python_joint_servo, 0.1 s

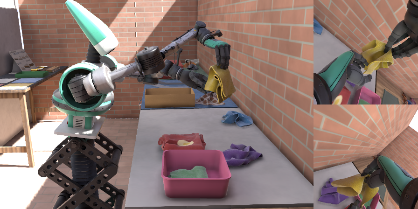R joints 119 3 -84 51 41 -115 84, 646 -115 401, 18 -29 -94, 50 -79 34, 0, tips 4 35 123, 20 44 123, 3 52 127, -13 50 123, -28 49 110. L joints 83 30 -69 113 27 -61 151, 563 -98 319, 36 -91 -21, -88 -41 26, 31, tips 15 -24 124, 21 -70 126, 4 -70 125, -12 -71 122, -28 -73 109. Torso joints 223. Base. Camera 348 -1437 600, 0 96 -27, 100 0 -2
right.servo_j([2.072, 0.048, -1.472, 0.886, 0.709, -2.007, 1.472])
right.gripper.move(0.000)
right.move_thumb(0.004, 0.035, 0.123)
right.move_index(0.020, 0.044, 0.123)
right.move_middle(0.003, 0.052, 0.127)
right.move_ring(-0.013, 0.050, 0.123)
right.move_little(-0.028, 0.049, 0.110)
left.servo_j([1.457, 0.520, -1.203, 1.978, 0.480, -1.059, 2.640])
left.gripper.move(0.031)
left.move_thumb(0.015, -0.024, 0.124)
left.move_index(0.021, -0.070, 0.126)
left.move_middle(0.004, -0.070, 0.125)
left.move_ring(-0.012, -0.071, 0.122)
left.move_little(-0.028, -0.073, 0.109)
torso.move(0.223)
base.move(0.000, 0.000, 0.000)

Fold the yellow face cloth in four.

right.servo_j([2.072, 0.047, -1.472, 0.884, 0.709, -2.007, 1.473])
right.move_thumb(0.019, 0.072, 0.105)
right.move_index(0.019, 0.027, 0.114)
right.move_middle(0.005, 0.036, 0.119)
right.move_ring(-0.013, 0.047, 0.122)
left.servo_j([1.473, 0.460, -1.229, 1.921, 0.459, -1.064, 2.661])
left.gripper.move(0.032)
left.move_thumb(0.015, -0.023, 0.124)
left.move_middle(0.004, -0.071, 0.125)
